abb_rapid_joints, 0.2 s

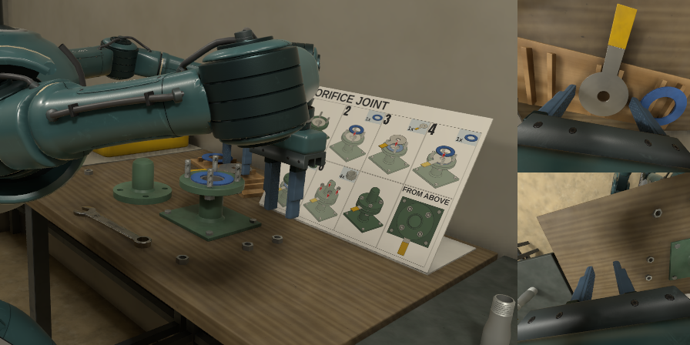R joints 113 50 -103 112 -75 89 -140, 416 -207 140, 0 -1 -100, -34 94 -1, 34. L joints 97 44 -109 60 -79 80 -160, 578 373 34, 0 0 -100, -10 99 0, 97. Torso joints 291. Base. Camera 53 -894 412, 41 87 -28, 91 -40 8
T_ROB_R: MoveAbsJ [113.3,50.2,-103.2,111.7,-74.8,89.4,-140.0], vmax, fine, tool0;
T_ROB_R: g_MoveTo 34.4;
T_ROB_L: MoveAbsJ [96.9,43.9,-108.8,60.4,-78.5,80.1,-159.5], vmax, fine, tool0;
T_ROB_L: g_MoveTo 96.8;
Set_torso [291.4];
Set_base [0.0,0.0,0.0];

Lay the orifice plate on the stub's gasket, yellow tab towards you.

T_ROB_L: MoveAbsJ [96.9,43.9,-108.8,60.5,-78.5,80.1,-159.4], vmax, fine, tool0;
T_ROB_L: g_MoveTo 78.0;
Set_base [-0.1,0.1,0.0];
